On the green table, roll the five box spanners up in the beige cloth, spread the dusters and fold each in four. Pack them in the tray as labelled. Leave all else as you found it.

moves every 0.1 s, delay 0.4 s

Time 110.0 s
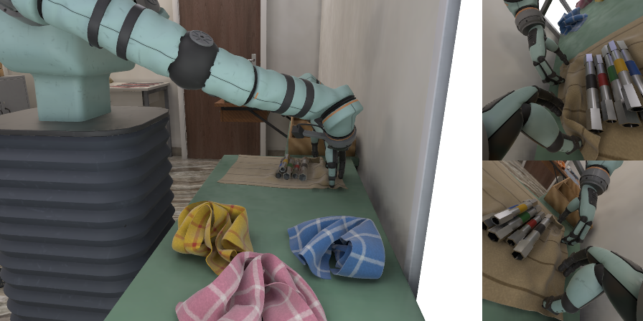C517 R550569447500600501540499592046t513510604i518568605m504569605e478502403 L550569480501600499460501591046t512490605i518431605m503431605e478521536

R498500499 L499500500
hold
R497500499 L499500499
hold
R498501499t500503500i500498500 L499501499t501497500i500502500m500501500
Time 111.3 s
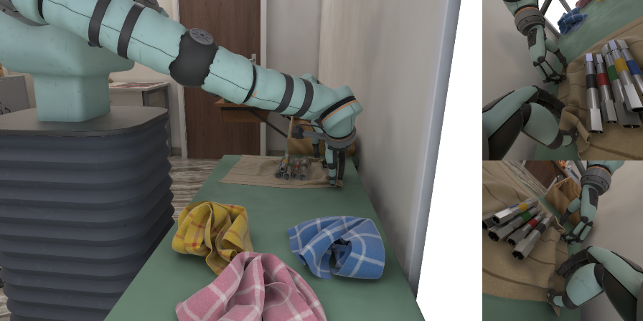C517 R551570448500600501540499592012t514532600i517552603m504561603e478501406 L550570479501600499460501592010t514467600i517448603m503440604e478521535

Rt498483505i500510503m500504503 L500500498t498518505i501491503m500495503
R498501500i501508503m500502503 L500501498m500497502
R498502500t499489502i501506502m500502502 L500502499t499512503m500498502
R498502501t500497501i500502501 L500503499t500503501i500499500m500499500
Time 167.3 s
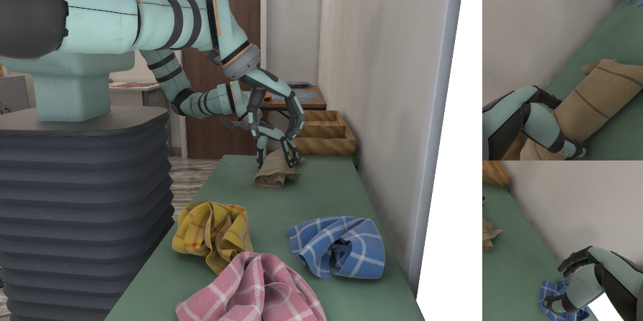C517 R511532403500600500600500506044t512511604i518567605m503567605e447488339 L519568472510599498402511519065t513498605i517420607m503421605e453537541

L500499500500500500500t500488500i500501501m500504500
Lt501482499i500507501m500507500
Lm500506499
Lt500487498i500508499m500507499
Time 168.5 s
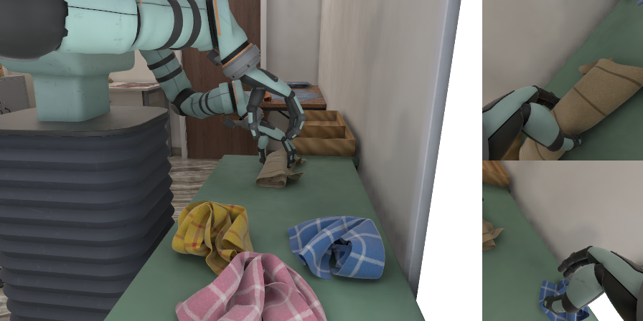C517 R511532403500600500600500506044t512511604i518567605m503567605e447488339 L519568472509600498402509519046t513488605i517429606m503430605e453537540

hold
hold
L499498501
L499497501500500501500t501480496i500510499m500511498
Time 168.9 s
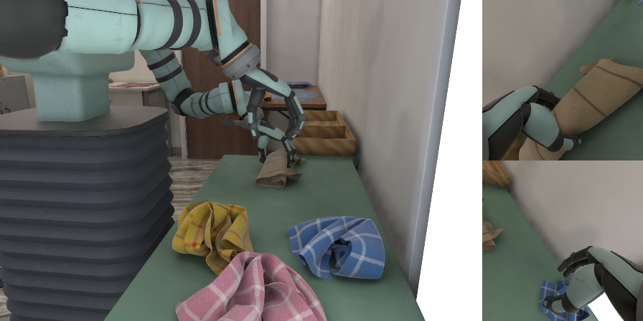C517 R511532403500600500600500506044t512511604i518567605m503567605e447488339 L519568472509600498402509519044t513488604i517430605m503431605e453537540

L499496500t501480496
L499496500500500501500t501480496i500510499m500511498
L500496501t501480496i500510499m500511498
L500495501501500501500t501480496m501511498
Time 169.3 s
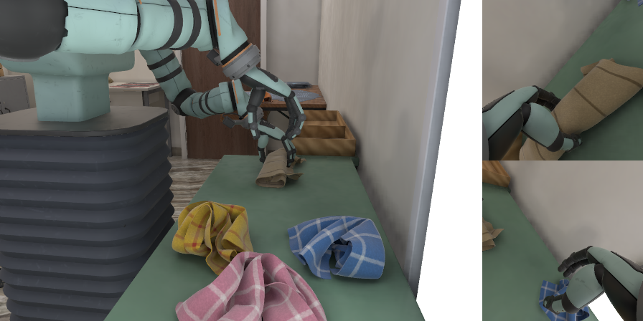C517 R511532403500600500600500506044t512511604i518567605m503567605e447488339 L519567472508600498402508519043t513487604i517431606m503431606e453537540

L500494500501500502500t501481495i500509498m501511498
L500494500500500502500t501485496i500509498m500509498
L500492500500500502500t501488497i500508499m500508499
L500491500500500502500i500507499
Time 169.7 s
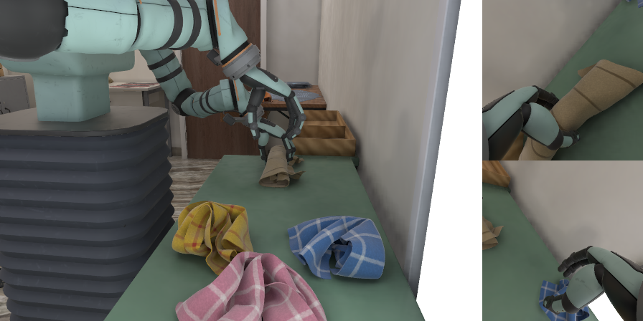C517 R511532403500600500600500506044t512511604i518567605m503567605e447488339 L519566472506600499402507519021t514474603i518439605m504441604e453537540

L499491500500500502500t500488496i500507498m500507498
L499490501501500502500t500487495i500508498m500508498
L500491500501500502500e507497498
L500492500500500502500e507497499
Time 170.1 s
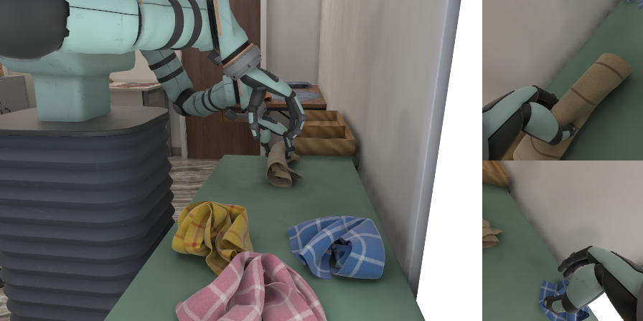C517 R512532403500600500600500506044t512511604i518567605m503567605e447488339 L519564472503600499402503519015t514471603i518442605m504444605e455537538

L500494501t500486495i499508498e503499499
R499498501 Lm500508497
hold
hold
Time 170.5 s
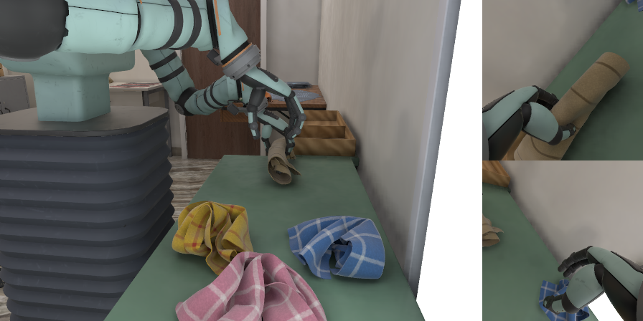C517 R511532403500600500600500506044t512511604i518567605m503567605e447488339 L520561472500600500402500519014t514471603i518443604m503445605e457536537

hold
L501489500
L504481501t501484494i500510498m501509497
L505478501
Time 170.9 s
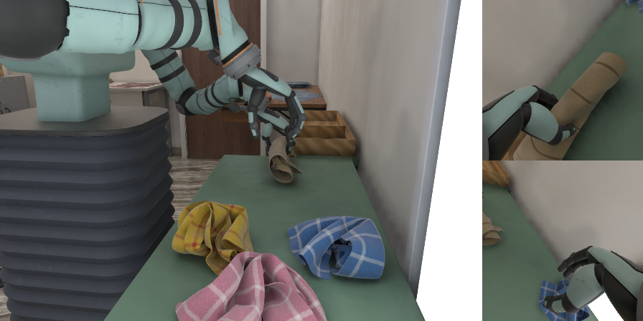C517 R511532403500600500600500506044t512511604i518567605m503567605e447488339 L520561472500600500402500519014t514471603i517443604m503445605e457536537

L504478501t501483494
L504478501i500510497
L505479501
L509482507m501509497
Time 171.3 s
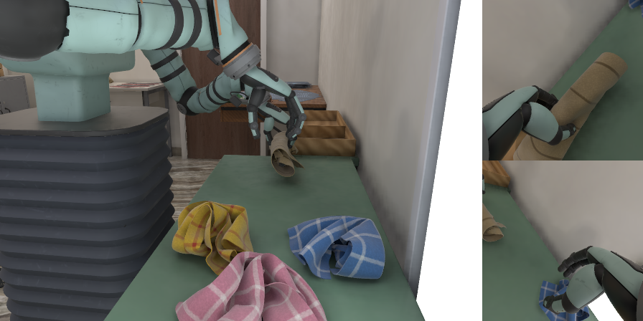C517 R512532403500600500600500506044t512511604i518567605m503567605e447488339 L521555472500600500402500519014t515471603i517443605m503445605e459535535

L513486514501499501500t500482493i500510497
L514488517
L515488516500499501500
L515488516500499501500
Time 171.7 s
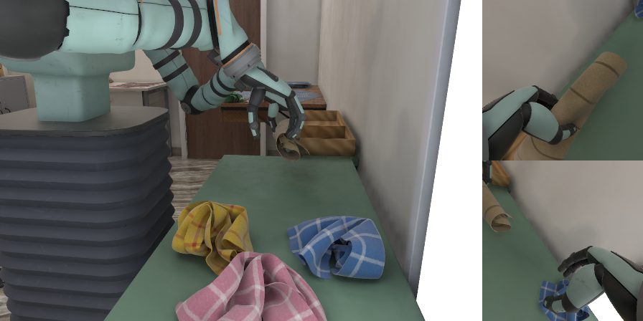C517 R511532403500600500600500506044t512511604i518567605m503567605e447488339 L525547474499600500402499519014t515471603i517444604m504446605e462534533

L514488517500499501500e511490509
L512491521
L511495527501499501500
L511497529
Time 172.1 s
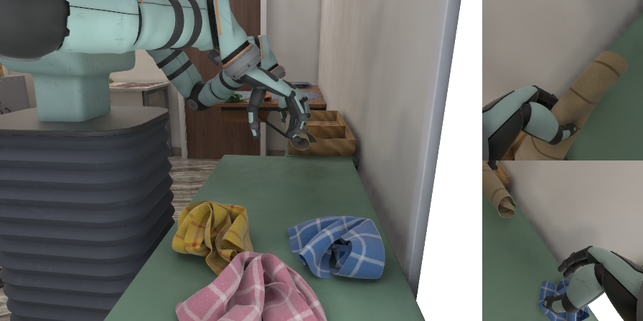C517 R512532403500600500600500506044t512511604i518567605m503567605e447488339 L532543481497600501402497517014t515471603i517444604m504446605e466531535

L511496528500500501500
L511496529500500501500
L510496528500500501500
L510497528500499501500
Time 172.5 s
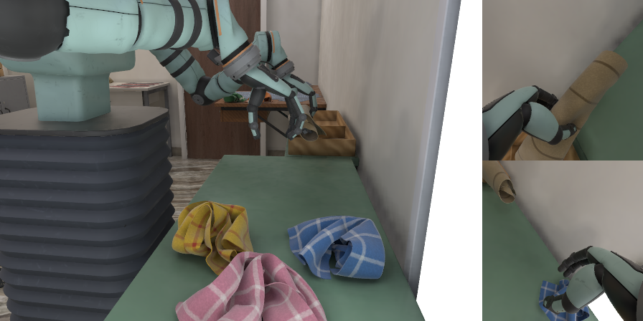C517 R512532403500600500600500506044t512511604i518567605m503567605e447488339 L538542493495600501401495516014t515471603i518444604m504446605e468528542

L510496528501499501500
L510496528
L510496527500500501500
L511496528
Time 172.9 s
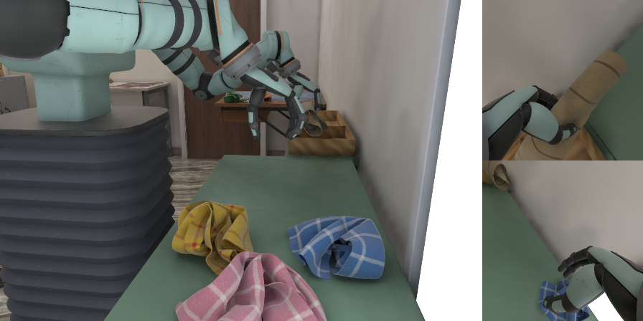C517 R512532403500600500600500506044t512511604i518567605m503567605e447488339 L543541504493600501402493516014t515471603i518444604m504446605e468525549

L511496528500499501500
L510496528501499501500
L509496526
L505496515500500500500
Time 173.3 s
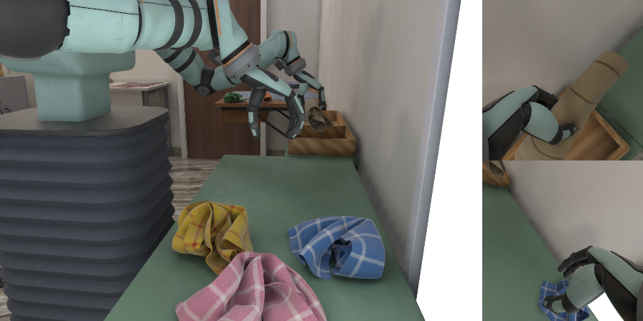C517 R512532404500600500600500506044t512511604i518567605m503567605e447488339 L548541517491600501402491516014t515471603i518444604m504446605e468521554

L501496505
hold
hold
hold
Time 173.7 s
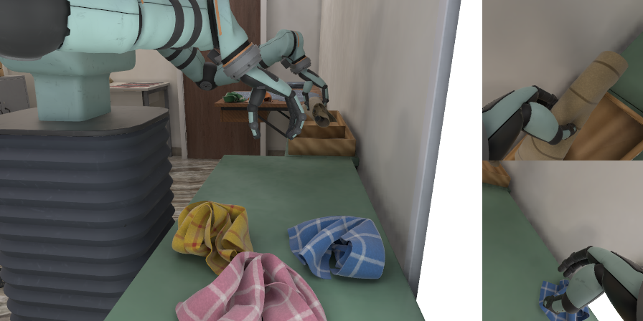C517 R512532404500600500600500506044t512511604i518567605m503567605e447488339 L552541527490599502402490515014t515471603i518444604m504446605e469518558

hold
L499497499
L498497498
hold
